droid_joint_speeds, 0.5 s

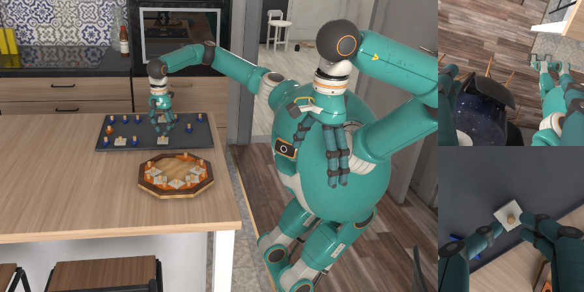R joints 114 87 -80 102 107 -89 -93, 494 -315 57, -3 4 -100, -69 72 5, 21, tips 0 -19 145, 12 19 146, -12 18 147. L joints 46 141 -2 88 140 -110 100, 336 425 321, 0 0 -100, 0 -100 0, 126, tips 0 75 145, 12 -74 147, -12 -74 147. Torso joints 395. Base. Camera 752 968 702, -31 -82 -48, -94 34 3

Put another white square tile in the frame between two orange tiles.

[-0.08, -0.01, -0.02, 0.02, -0.05, 0.09, 0.00, 0.99, 0.000, 0.013, 0.000, 0.000, -0.011, 0.000, 0.000, -0.014, 0.000, 0.00, 0.00, 0.00, 0.00, 0.00, 0.00, 0.00, 0.00, 0.000, 0.000, 0.000, 0.000, 0.000, 0.000, 0.000, 0.000, 0.000, 0.000, 0.000, 0.000, 0.000]
